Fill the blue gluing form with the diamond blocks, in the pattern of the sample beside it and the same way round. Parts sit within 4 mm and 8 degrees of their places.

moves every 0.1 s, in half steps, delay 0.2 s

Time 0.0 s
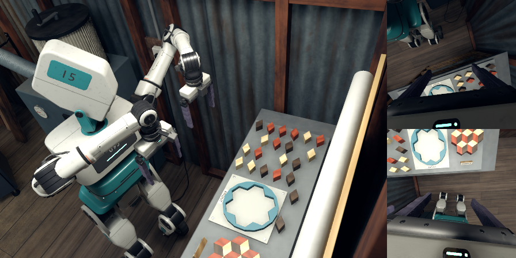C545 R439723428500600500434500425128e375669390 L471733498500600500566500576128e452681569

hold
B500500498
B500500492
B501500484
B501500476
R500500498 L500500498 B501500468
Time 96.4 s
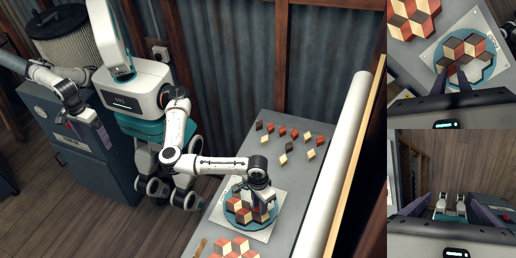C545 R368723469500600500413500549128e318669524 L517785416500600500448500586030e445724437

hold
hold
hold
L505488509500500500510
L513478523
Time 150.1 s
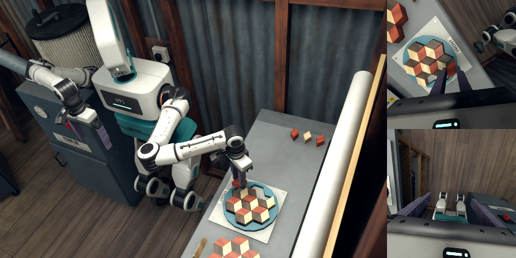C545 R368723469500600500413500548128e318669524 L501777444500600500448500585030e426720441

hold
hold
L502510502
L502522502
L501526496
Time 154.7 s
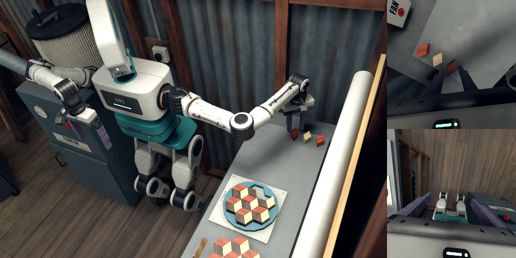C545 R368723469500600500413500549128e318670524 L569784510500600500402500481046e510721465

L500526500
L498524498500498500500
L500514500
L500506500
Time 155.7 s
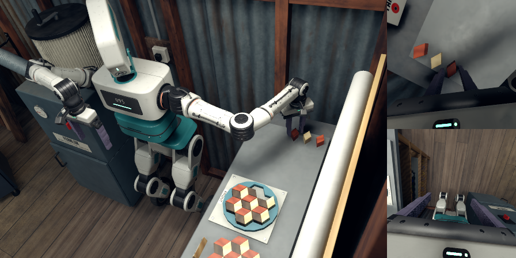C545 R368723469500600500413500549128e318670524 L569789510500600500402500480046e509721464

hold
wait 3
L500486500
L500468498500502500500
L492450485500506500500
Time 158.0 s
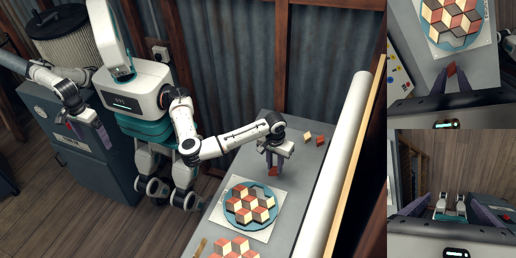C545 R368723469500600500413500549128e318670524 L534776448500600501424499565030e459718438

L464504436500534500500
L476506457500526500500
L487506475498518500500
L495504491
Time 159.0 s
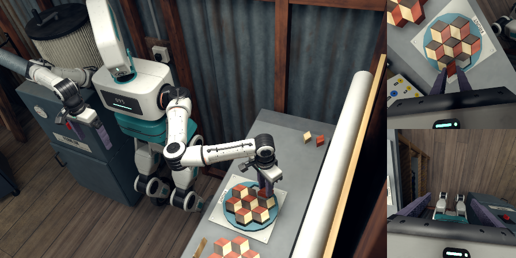C545 R368723469500600500413500549128e318670524 L524777430500600500449500586030e450719437

L498526496
L497526494
L498524496
L500520498
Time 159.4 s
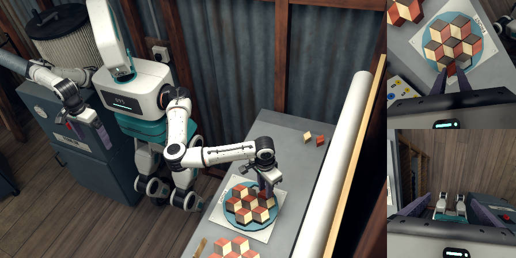C545 R368723469500600500413500549128e318670524 L524781430500600500449500586030e450721437

L500512500
L500506500500500500510
L500502500500500500506
hold
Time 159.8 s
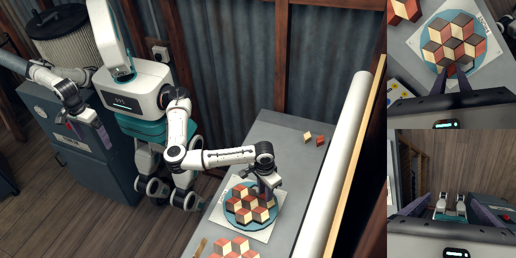C545 R368723469500600500413500549128e318670524 L524785429500600500449500586030e449723437

hold
hold
hold
hold
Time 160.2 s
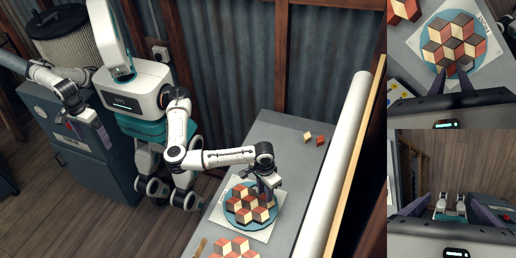C545 R368723469500600500413500549128e318670524 L524785429500600500449500586036e449723437

hold
L507488509500500500510
L517478520
L531480542
L546486563
L560494575
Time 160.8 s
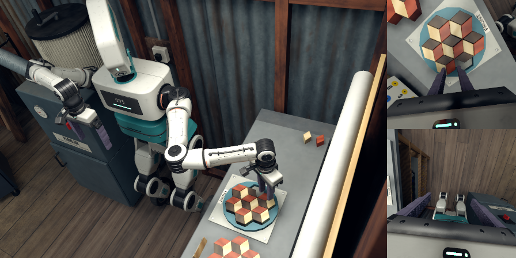C545 R368723469500600500413500549128e318670524 L526783431500600500449500586036e451722437

L564498581e568488510
L565500585
L565500585
L565500585
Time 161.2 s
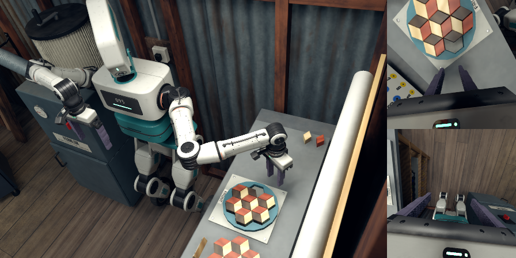C545 R368723469500600500413500548128e318670524 L538781447500600500449500586046e464720438

L565500585
L565500585
L565500585
L565500585
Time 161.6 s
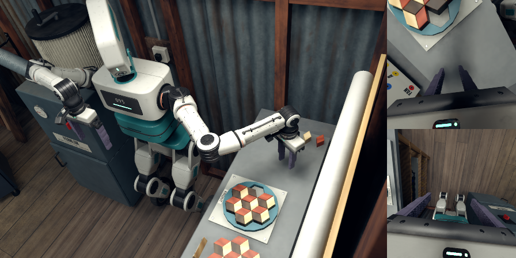C545 R368723469500600500413500549128e318670524 L552781466499600500449500586046e481719444

L565500583
L565500583
L565502583
L557506571
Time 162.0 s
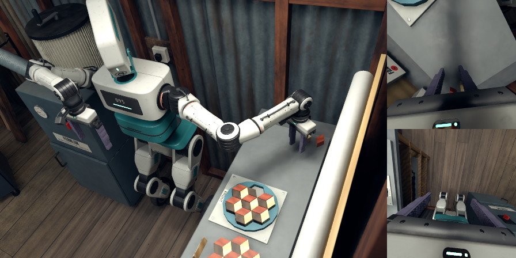C545 R368723469500600500413500549128e318670524 L567781484499600500449500586046e499720454

L546508559
L529510537
L516510518
L507506507
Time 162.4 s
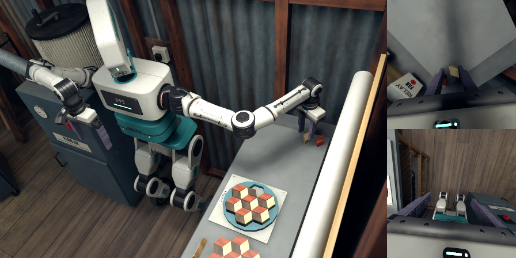C545 R368723469500600500413500549128e318670524 L579782500499600500449500586046e512721468

hold
hold
hold
hold
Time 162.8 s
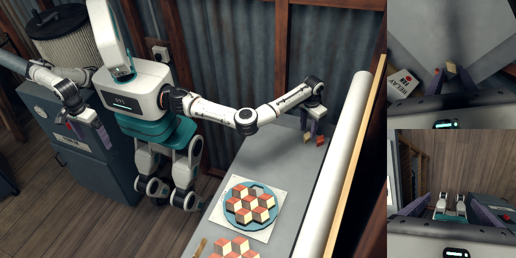C545 R368723469500600500413500549128e318670524 L582784503500600500449500586046e514721471

hold
L500514498
L500526498
L500524498
L500516500502500500475
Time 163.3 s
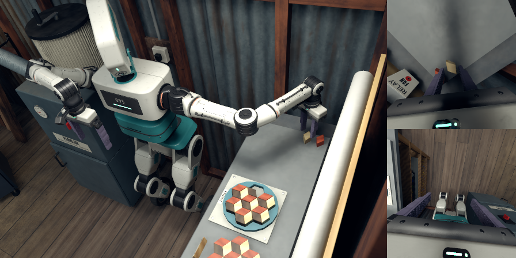C545 R368723469500600500413500549128e318670524 L581785503500600500449500586046e514721470

hold
L500504500
hold
hold
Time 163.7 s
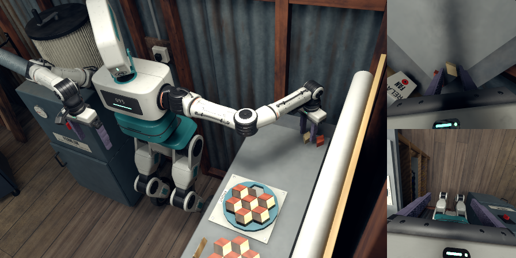C545 R368723469500600500413500548128e318670524 L581789503500600500449500586043e514722470

hold
hold
L500486500
L498468498
L488450487
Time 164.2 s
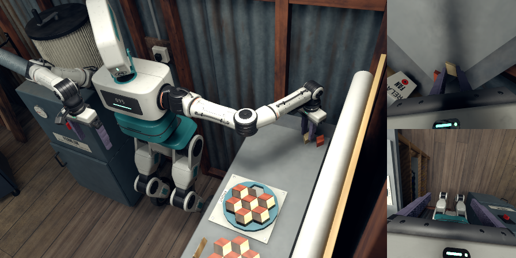C545 R368723469500600500413500549128e318670524 L581788503500600500449500586030e514722470

L477442475
L458454455
L442474439
L435490429
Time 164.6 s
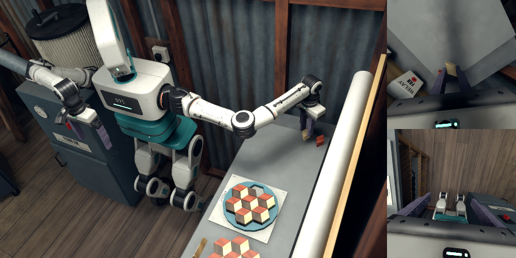C545 R368723469500600500413500549128e318670524 L578778499501600501449500586030e511721467

L435498428
L435500429
L435500429
L435500428
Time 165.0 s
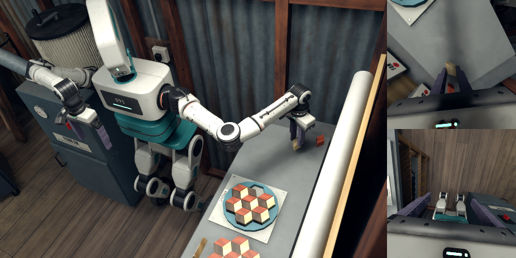C545 R368723469500600500413500549128e318670524 L563775483501600501449500586030e498720453

L435500428
L435500429
L435500429
L433500430e421480478
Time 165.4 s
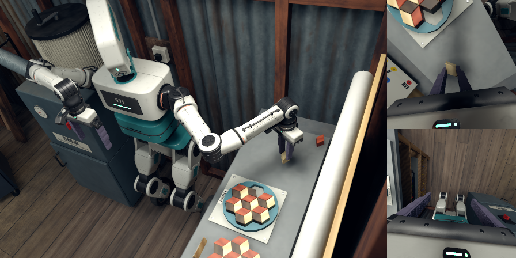C545 R368723469500600500413500549128e318670524 L549775467501600501449500586030e481721443

L433500430e421470484
L435500428
L437502429
L444504436
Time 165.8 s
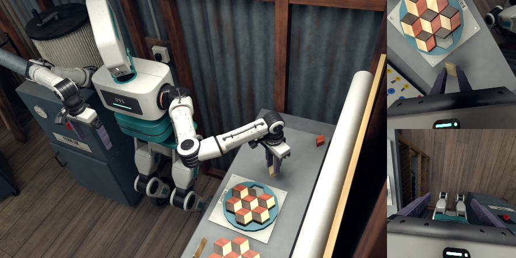C545 R368723469500600500413500549128e318669524 L534776452500600501449500586030e463718438

L451504448
L465506464
L481506478
L493504491
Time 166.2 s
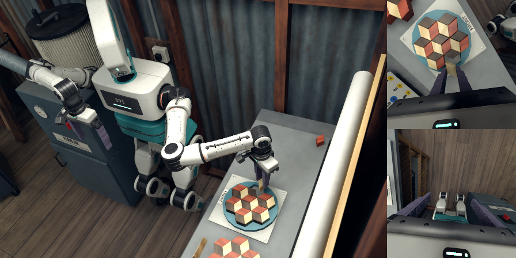C545 R368723469500600500413500549128e318670524 L522776439500600501449499586030e448719437

hold
hold
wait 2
L500510498
L500520496
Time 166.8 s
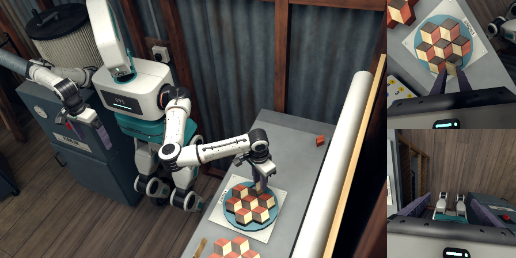C545 R368723469500600500413500548128e318670524 L520777437500600501449500586030e446720437

L499526494
L497526494498500500500
L498524498
L500520500
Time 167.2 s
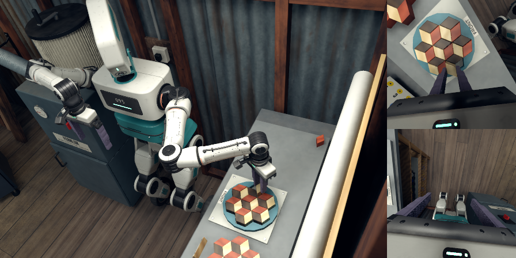C545 R368723469500600500413500549128e318670524 L520781436500600501449499586030e445722437

L500512500
L500506500500500500510
L500502500500500500506
hold
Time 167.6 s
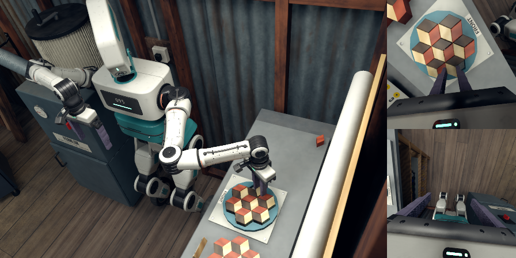C545 R368723469500600500413500549128e318670524 L520785436500600500449500586030e445723437

hold
hold
hold
hold
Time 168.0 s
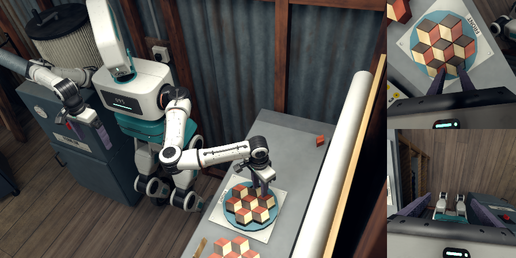C545 R368723469500600500413500549128e318670524 L520785436500600500449500586036e445724437

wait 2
L507488507500496500510
L518478516500490500500
L540480533500482500500
L563488551500478500500
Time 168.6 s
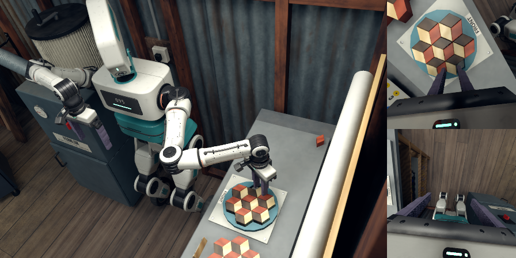C545 R368723469500600500413500549128e318670524 L521784437500600500447500585036e446723437

L576494561500476500500
L583498566500474500500
L583500568500474500500
L583500570500474500500
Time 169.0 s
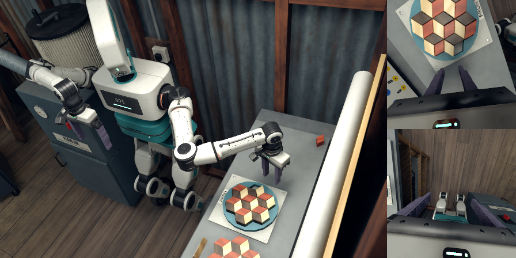C545 R368723469500600500413500548128e318670524 L535781448500600500433500574046e459721438

L585500570500474498500
L585500568500474498500
L585500568500474498500
L585500570502474498500
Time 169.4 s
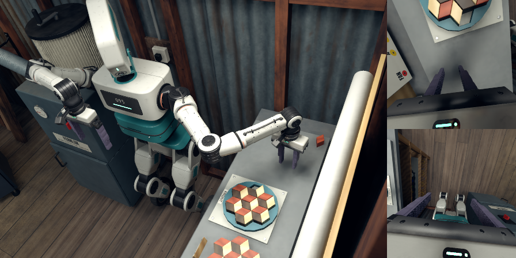C545 R368723469500600500413500548128e318670524 L554781464499600500419500559046e480721443

L583498570502474498500
L583498568500476498500
L585502568498476498500
L585502566500474498500
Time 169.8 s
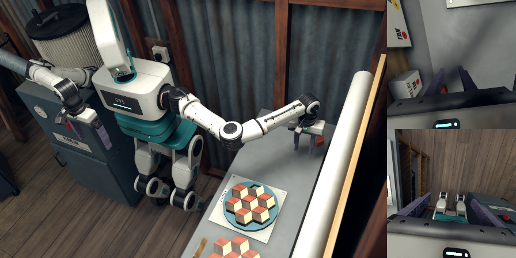C545 R368723469500600500413500548128e318670524 L573781479499600501409499542046e499721455

L572504558500474498500
L558508545500476498500
L538510530500480498500
L520510516500488498500
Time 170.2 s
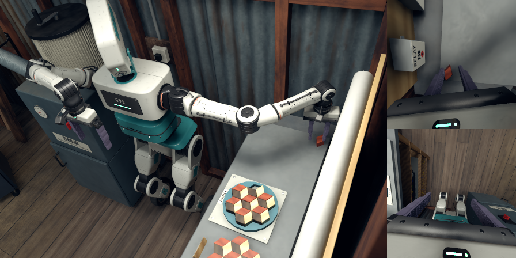C545 R368723469500600500413500548128e318670524 L590782493499600500403499524046e516722474

L508506503
L504502500500498498500
hold
L500500498
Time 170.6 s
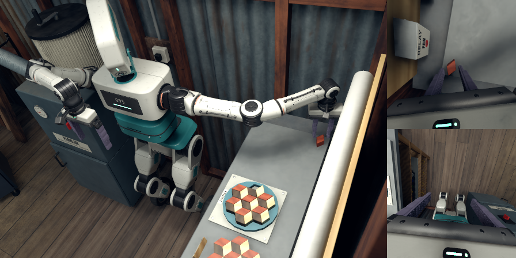C545 R368723469500600500413500549128e318670524 L594784496499600500401499516046e521723482

hold
hold
hold
L500514500
L498526500
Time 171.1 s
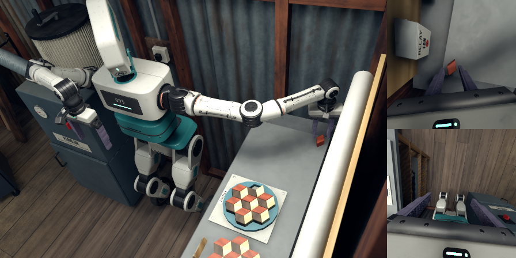C545 R368723469500600500413500549128e318670524 L594784496500600500401500515046e520723481

L498524500
L500516500
hold
hold
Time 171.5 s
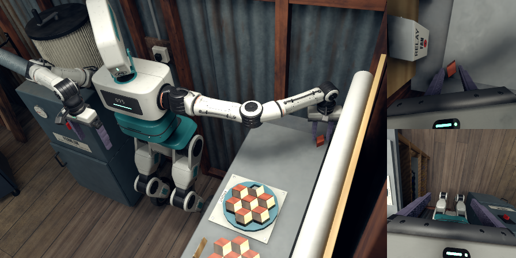C545 R368723469500600500413500548128e318670524 L594788496500600500401500515046e520723481

hold
L500500500500500500475
L500502500
hold
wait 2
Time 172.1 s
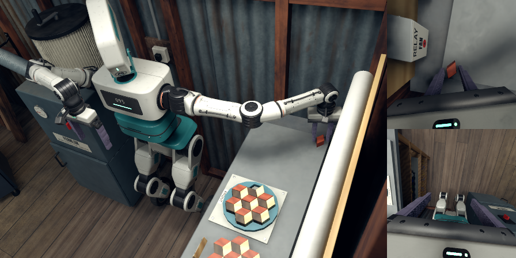C545 R368723469500600500413500549128e318670524 L594789496500600500401500515046e520723481

hold
hold
hold
L500484500
L498466500500502500500
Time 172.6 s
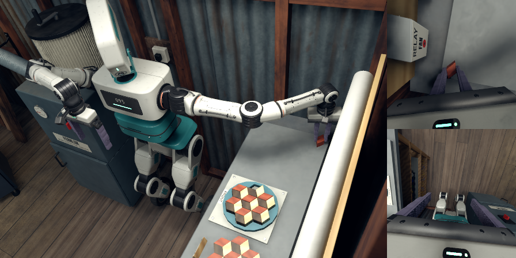C545 R368723469500600500413500549128e318670524 L594789496500600500401500515030e520723481

L487450492500506500500
L471444479500510500500
L447456460500516500500
L425474449500522500500
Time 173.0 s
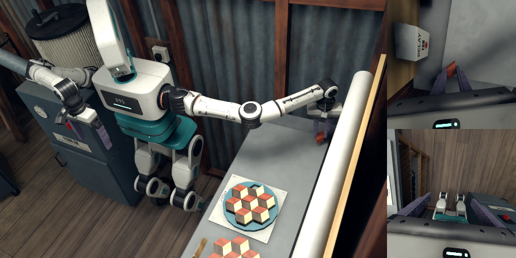C545 R368723469500600500413500548128e318670524 L592781495500600500402500518030e519722479

L414490444500526502500
L412498442500526502500
L414502442502526502500
L414502442502526504500
